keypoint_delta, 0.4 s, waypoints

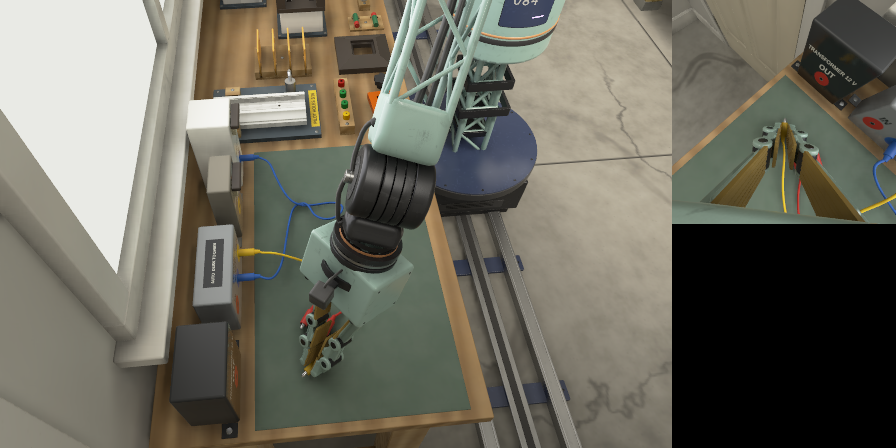R -30 771 294, -27 93 -24, -68 0 74, 11. Base. Camera 1546, 0 82 58, 100 0 0

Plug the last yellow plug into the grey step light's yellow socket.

R496440548487501514505501499 B500500500
